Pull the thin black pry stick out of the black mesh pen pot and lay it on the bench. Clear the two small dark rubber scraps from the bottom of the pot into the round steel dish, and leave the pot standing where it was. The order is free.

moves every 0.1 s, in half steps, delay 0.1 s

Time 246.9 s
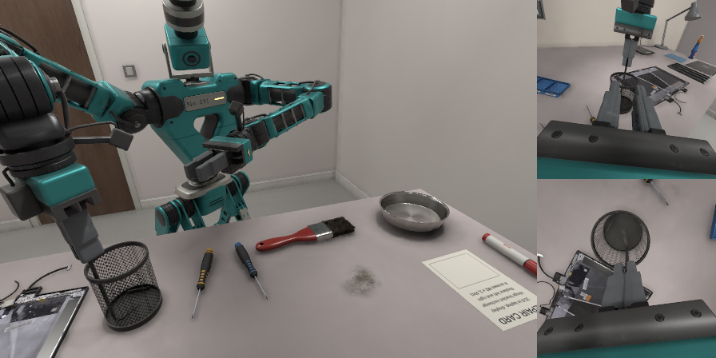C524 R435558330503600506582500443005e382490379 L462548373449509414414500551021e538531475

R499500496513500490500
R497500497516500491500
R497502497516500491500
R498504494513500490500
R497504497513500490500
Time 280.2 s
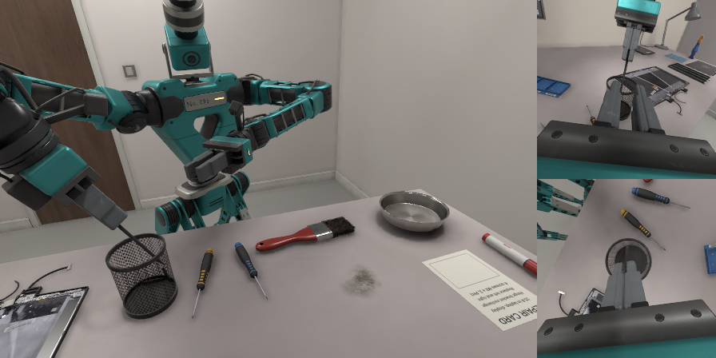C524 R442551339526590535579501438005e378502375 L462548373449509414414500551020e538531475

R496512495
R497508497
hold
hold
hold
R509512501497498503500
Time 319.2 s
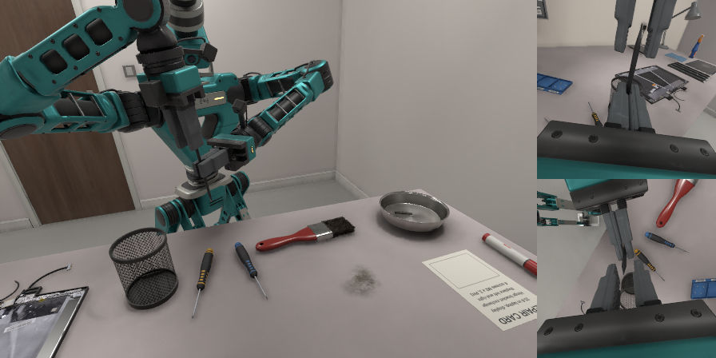C524 R463535375508599513584500446023e392512368 L463548375450509414414500551005e536517474

L495502487500500500500
hold
hold
hold
R500500500500500500478
hold
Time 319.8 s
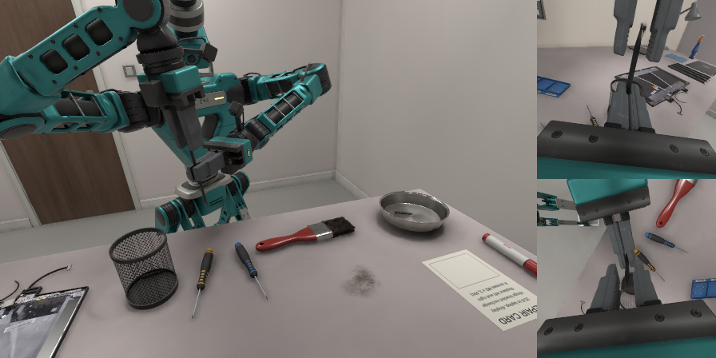C524 R463535375508599513584500446020e392512368 L462548373450509414414500551005e535518473

hold
hold
hold
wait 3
L500500500500502500515
hold
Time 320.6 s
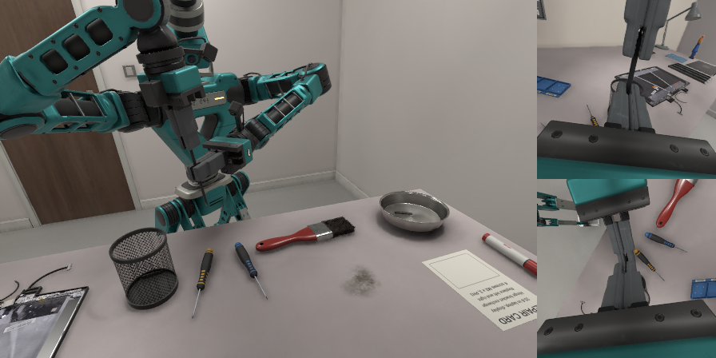C524 R463535375508599513584500446005e392512368 L462548373450509414414500551005e535518473

L500500500500500500500
hold
R493496488
R480488467
R464478443498498501500e473484509
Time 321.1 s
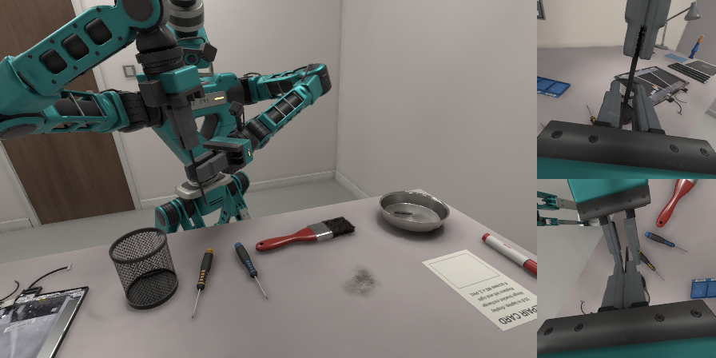C524 R462534373508599513584500446005e391512368 L462548373449509414414500551020e535518473

R451472427498496501500e467470513
R444472419498490501500e469470515
R440476414496482501500e476472514
R444492421494474502500e481478512
R451520431493468503500e481494507
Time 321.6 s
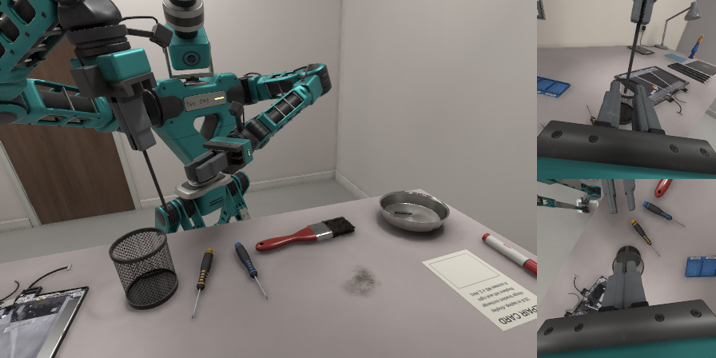C524 R447527352506599513589500455005e383504372 L462548373449509414414500551020e535518473

R467554451491466504500e481516501
R485582474486466503500
R498590490486468502500
R502584499486470502500
R505568502488476503500
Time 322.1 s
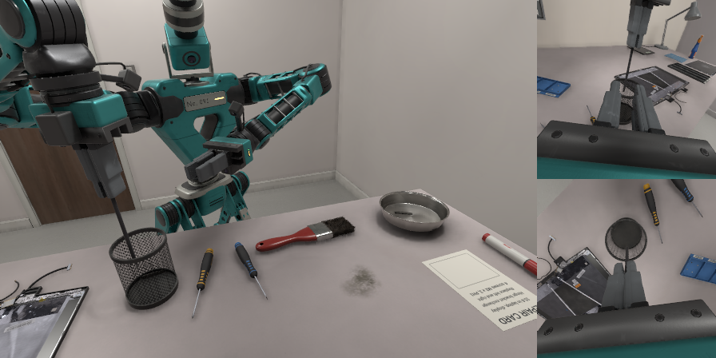C524 R442546343501600503599499485005e377512372 L462548373449509414414500551020e535518473

R506548500494484500500
R503532497497490499500
R501522493498496501500
R501512493
R503506492
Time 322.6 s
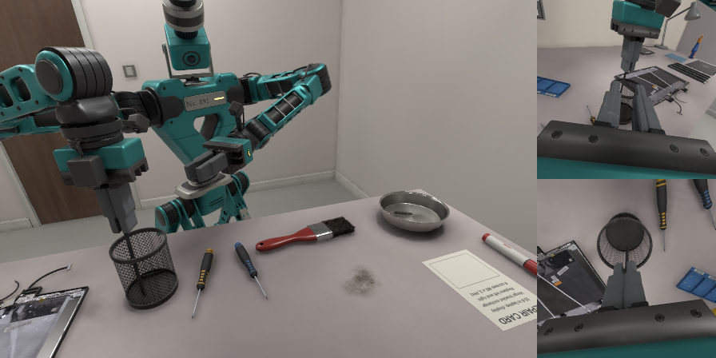C524 R443557342500600498600500496005e376515372 L462548373449509414414500551020e535518473

R500502489
R499500487
R499498487
R501498487
R500500485
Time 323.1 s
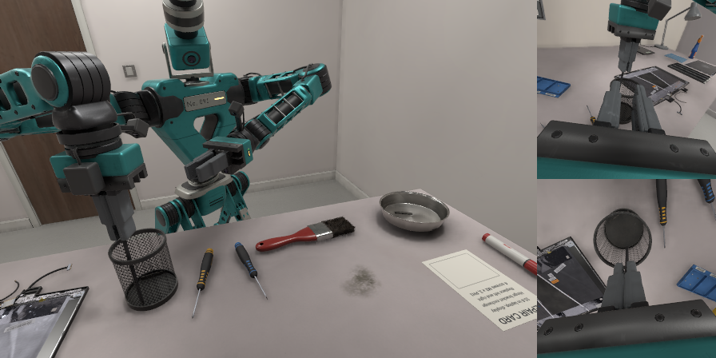C524 R443557339500600498600500496005e377514371 L462548373449509414414500551020e535518473

R500500485
R500500485
R500500485
R500500485
R500500485
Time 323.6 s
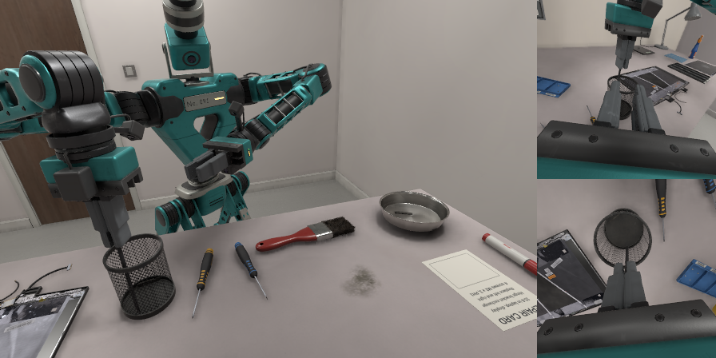C524 R443557335500600498600500496005e379514371 L462548373449509414414500551020e535518473

R500500483
R500500485
R501500487
hold
R499498498502498499500
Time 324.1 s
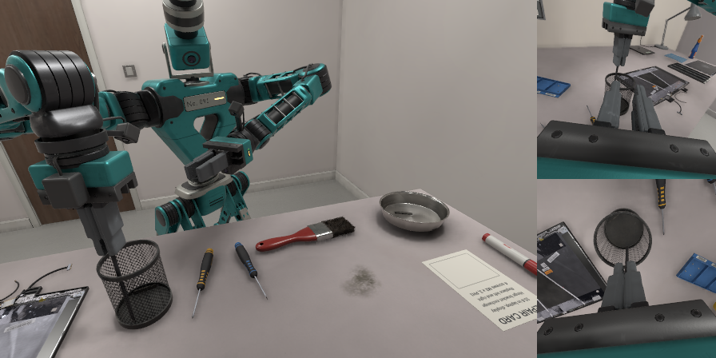C524 R443557331500600498600500496005e381514370 L462548373449509414414500551020e535518473

R501496502508494499500
R499496509513488501500
R499496520513480501500
R500494526513474501500
R497494529514472503500
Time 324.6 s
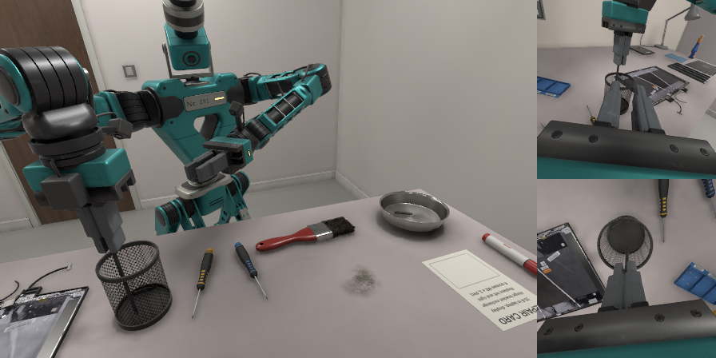C524 R443556334499600508599500511005e383514370 L462548373449509414414500551020e535518473

R494496528512472504500
R492498527510474503500e498496501
R489500522510476503500e498496501
R491502515507476501500e498498501
R495502509503482503500
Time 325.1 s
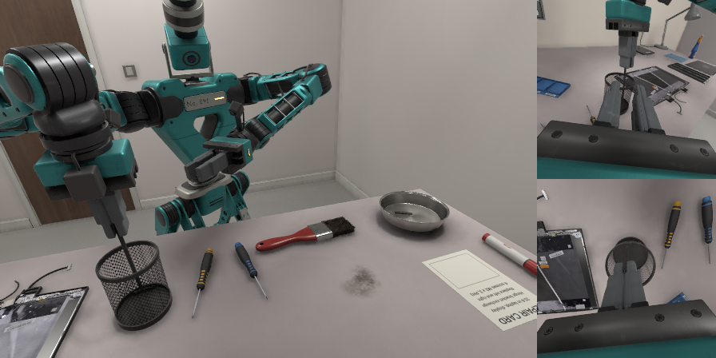C524 R440555341493598517593500536005e383513370 L462548373449509414414500551020e535518473

R498500505501492502500
hold
hold
hold
R498502505497490497500
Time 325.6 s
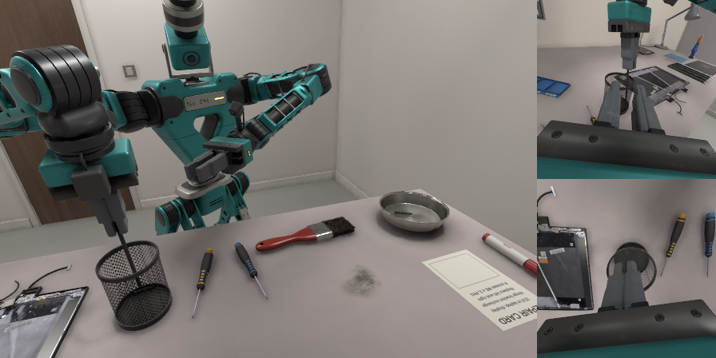C524 R440556342492598517592501540005e383513370 L462548373449509414414500551020e535518473

R496504510494482496500
R495506509495488498500
R497508503497496499500
R499508503
R500506500
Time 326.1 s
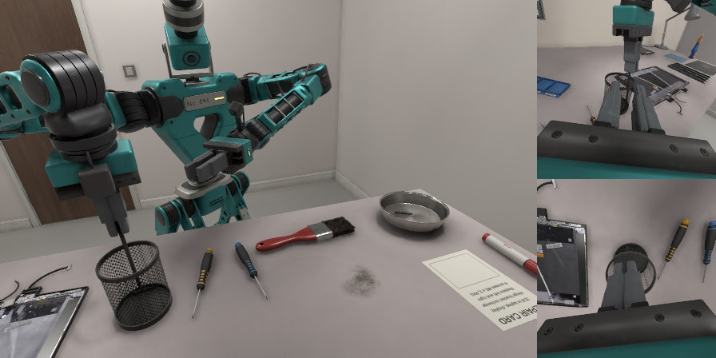C524 R439557343493599513588501547005e379514371 L462548373449509414414500551020e535518473

R502504495503500501500
R506502489505500502500
R509502485509500505500
R510502483509500507500
R510504483515500509500
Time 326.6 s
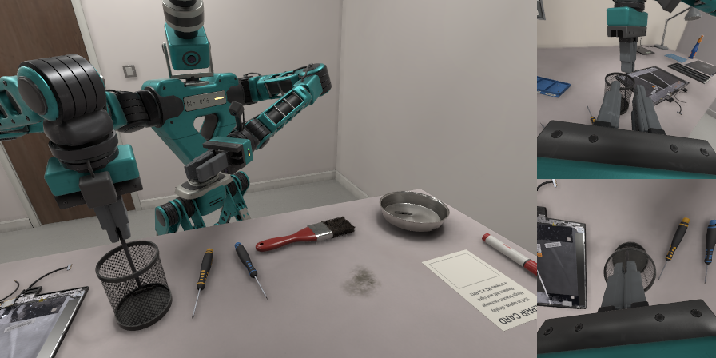C524 R441558340489598519588501547005e385513369 L462548373449509414414500551020e535518473

R511506485517502510500
R509508485515504509500
R506508487511506506500
R501506493506506504500
hold
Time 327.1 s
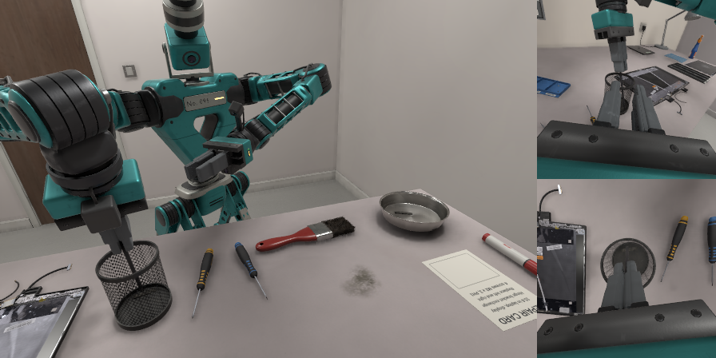C524 R443560337483594531590501544005e396514367 L462548373449509414414500551020e535518473

hold
R489498504491506495500
R478496509484516492500
R479496506482524492500
R490498502487528494500
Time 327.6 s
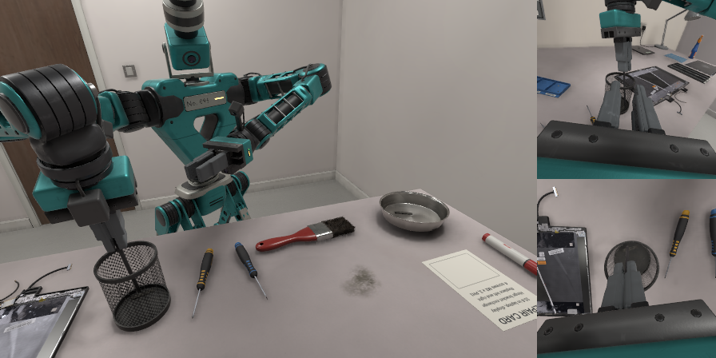C524 R440559338491597523594501533005e386514369 L462548373449509414414500551020e535518473

R496500495492532497500
R499500492495534498500
R503500490497534499500
R504500490498534501500
R505500491500534500500e502494499
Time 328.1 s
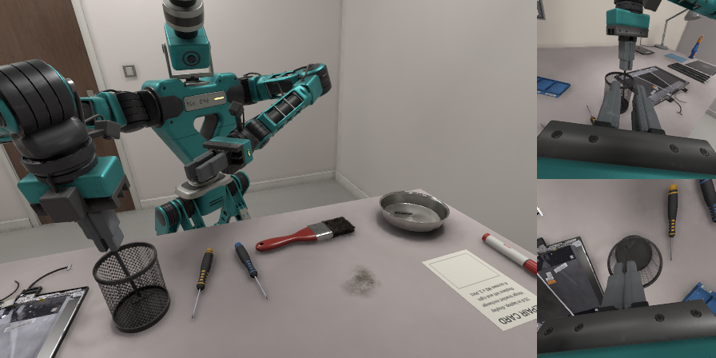C524 R440559336499598520600501502005e383515370 L462548373449509414414500551020e535518473

R503500492500532500500e500494500
R504500494500530500500
R502500495500528500500
R497496493504520499500
R496494489507512497500
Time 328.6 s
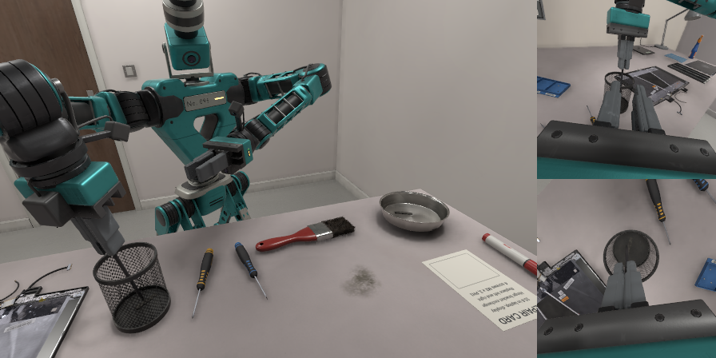C524 R440558334505598521597501475005e382514370 L462548373449509414414500551020e535518473

R498496479508508499500
R502498473508506499500
R504500479
R504502488502500499500
hold
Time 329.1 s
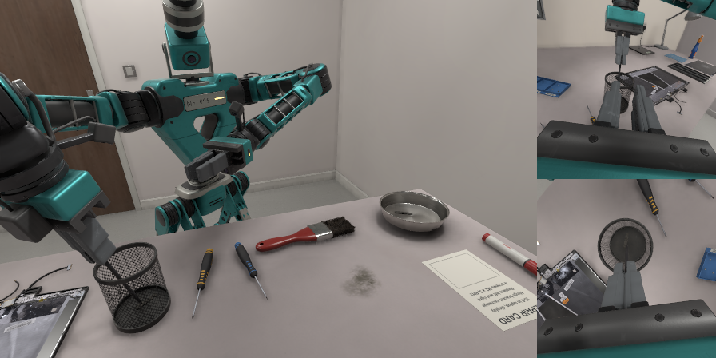C524 R440558329507596527596501470005e388514369 L462548373449509414414500551020e535518473

hold
hold
hold
R495498504500510500500
R489496509498520501500
R483496516498524501500
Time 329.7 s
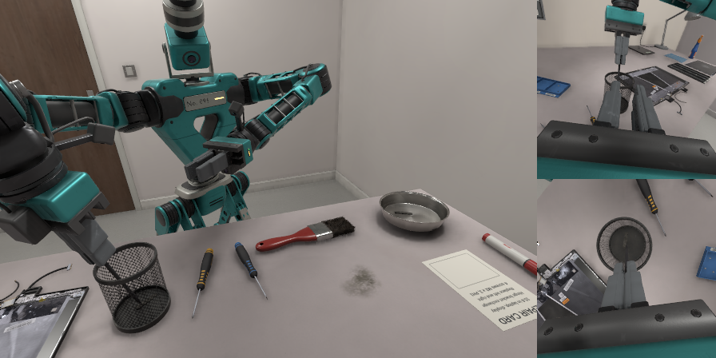C524 R439558330509596525593501463005e385514369 L462548373449509414414500551020e535518473

R480500519498524501500
R486506512498522501500
R493508505500518500500
R501506497500510500500
R504502494
